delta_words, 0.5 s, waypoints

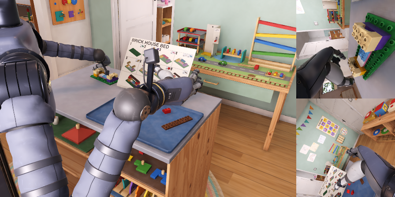R 77 247 623, 0 -3 100, 98 19 1, 96, tips 15 -12 123, 21 106 124, 4 106 125, -13 107 122, -28 104 102. L -299 576 1486, -57 63 53, -68 0 -73, 45, tips 15 -6 124, 15 -88 125, 6 -45 63, -10 -43 55, -22 -42 51. Base. Camera 1421, 1 47 88, 100 -2 0

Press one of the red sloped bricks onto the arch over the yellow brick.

R right 0 L right 94 up 22 near 142 cw 33 open 7t500506500i500495500m500501510r500502508l501503509 B500500500
